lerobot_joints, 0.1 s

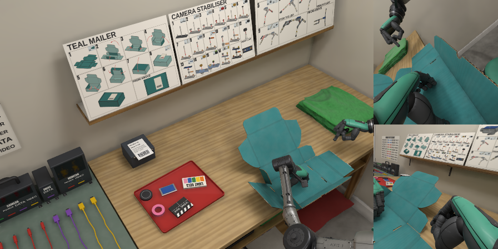R joints 11 50 -11 94 101 -40 -27, 533 -255 951, 21 57 -79, 86 27 43, 0, tips 23 45 81, 17 49 125, 6 44 74, -10 40 67, -22 38 60. L joints 48 23 -53 76 77 -72 -58, 487 25 858, 1 1 -100, 4 100 1, 84, tips 15 3 124, 21 -96 126, 4 -96 125, -12 -97 122, -27 -94 107. Torso joints 320. Base. Camera -29 888 2019, 63 -40 -66, -55 -83 -2
{"right_j1.pos": 11.5, "right_j2.pos": 50.4, "right_j3.pos": -10.9, "right_j4.pos": 94.2, "right_j5.pos": 100.7, "right_j6.pos": -39.5, "right_j7.pos": -27.1, "right_grip.pos": 0, "right_thumb_x.pos": 22.8, "right_thumb_y.pos": 44.6, "right_thumb_z.pos": 81.5, "right_index_x.pos": 17.1, "right_index_y.pos": 48.8, "right_index_z.pos": 124.9, "right_middle_x.pos": 5.7, "right_middle_y.pos": 43.5, "right_middle_z.pos": 74.4, "right_ring_x.pos": -10.3, "right_ring_y.pos": 39.8, "right_ring_z.pos": 66.5, "right_little_x.pos": -22.2, "right_little_y.pos": 38.4, "right_little_z.pos": 60.4, "left_j1.pos": 48.4, "left_j2.pos": 23.0, "left_j3.pos": -53.2, "left_j4.pos": 76.1, "left_j5.pos": 77.4, "left_j6.pos": -71.5, "left_j7.pos": -58.5, "left_grip.pos": 88, "left_thumb_x.pos": 15.1, "left_thumb_y.pos": 3.0, "left_thumb_z.pos": 124.1, "left_index_x.pos": 20.8, "left_index_y.pos": -96.1, "left_index_z.pos": 125.5, "left_middle_x.pos": 3.9, "left_middle_y.pos": -96.2, "left_middle_z.pos": 125.2, "left_ring_x.pos": -12.5, "left_ring_y.pos": -96.6, "left_ring_z.pos": 122.0, "left_little_x.pos": -27.2, "left_little_y.pos": -93.8, "left_little_z.pos": 107.4, "t1.pos": 320.2, "forward.pos": 0.0, "left.pos": 0.0, "turn_left.pos": 0.0}

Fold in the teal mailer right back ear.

{"right_j1.pos": 16.8, "right_j2.pos": 44.5, "right_j3.pos": -14.5, "right_j4.pos": 86.4, "right_j5.pos": 99.0, "right_j6.pos": -38.4, "right_j7.pos": -28.5, "right_grip.pos": 0, "right_thumb_x.pos": 22.2, "right_thumb_y.pos": 43.8, "right_thumb_z.pos": 80.8, "right_index_x.pos": 16.9, "right_index_y.pos": 48.3, "right_index_z.pos": 124.3, "right_middle_x.pos": 5.8, "right_middle_y.pos": 43.6, "right_middle_z.pos": 74.1, "right_ring_x.pos": -10.1, "right_ring_y.pos": 39.7, "right_ring_z.pos": 67.0, "right_little_x.pos": -21.8, "right_little_y.pos": 38.3, "right_little_z.pos": 60.2, "left_j1.pos": 48.7, "left_j2.pos": 22.5, "left_j3.pos": -53.9, "left_j4.pos": 75.1, "left_j5.pos": 76.6, "left_j6.pos": -71.8, "left_j7.pos": -58.2, "left_grip.pos": 90, "left_thumb_x.pos": 15.2, "left_thumb_y.pos": 2.9, "left_thumb_z.pos": 124.9, "left_index_x.pos": 20.6, "left_index_y.pos": -96.7, "left_index_z.pos": 125.8, "left_middle_x.pos": 3.1, "left_middle_y.pos": -100.5, "left_middle_z.pos": 126.2, "left_ring_x.pos": -12.4, "left_ring_y.pos": -96.0, "left_ring_z.pos": 121.9, "left_little_x.pos": -27.9, "left_little_y.pos": -96.8, "left_little_z.pos": 106.2, "t1.pos": 319.9, "forward.pos": -0.1, "left.pos": 0.0, "turn_left.pos": 0.0}
